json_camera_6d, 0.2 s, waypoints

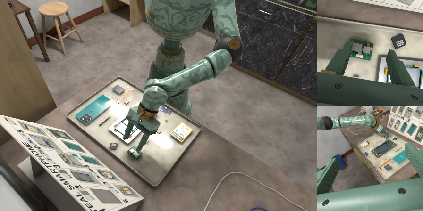R -279 -545 842, 43 85 -29, -90 37 -25, 110. L -92 131 776, -40 83 39, -74 -54 40, 58. Camera 748, 6 -64 -77
{"right": {"position": [-0.279, -0.545, 0.842], "rotation": [0.101, -0.369, -0.924, -0.897, 0.368, -0.245], "gripper": 0.110}, "left": {"position": [-0.092, 0.131, 0.776], "rotation": [-0.541, 0.126, -0.832, -0.739, -0.543, 0.398], "gripper": 0.058}}

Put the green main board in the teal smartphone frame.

{"right": {"position": [-0.279, -0.545, 0.842], "rotation": [0.101, -0.369, -0.924, -0.897, 0.368, -0.245], "gripper": 0.110}, "left": {"position": [-0.087, 0.149, 0.772], "rotation": [-0.541, 0.096, -0.835, -0.727, -0.552, 0.408], "gripper": 0.058}}
